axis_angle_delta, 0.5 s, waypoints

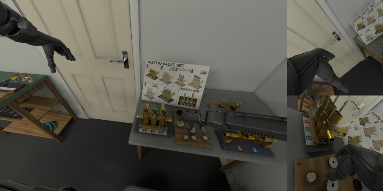R 470 -166 46, -1 0 -100, 76 65 0, 36, tips 12 6 105, 12 72 106, 6 37 62, -8 34 56, -18 33 50. L 446 368 386, 0 0 -100, -100 0 0, 81, tips 13 10 103, 18 -89 104, 3 -90 105, -11 -90 102, -24 -88 86. Base. Camera 135 13 559, 72 11 -68, 15 -99 0

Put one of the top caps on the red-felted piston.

right position: 2.7 0.6 1.0; rotation: 0.00 -0.02 -1.00 14.2; gripper: 3.6; thumb: 0.0 0.0 0.0; index: 0.0 0.0 0.0; middle: 0.0 0.0 0.0; ring: 0.0 0.0 0.0; little: 0.0 0.0 0.0
left position: 0.0 0.0 0.0; rotation: -0.75 0.66 0.00 0.1
base: 0.0 0.0 0.0
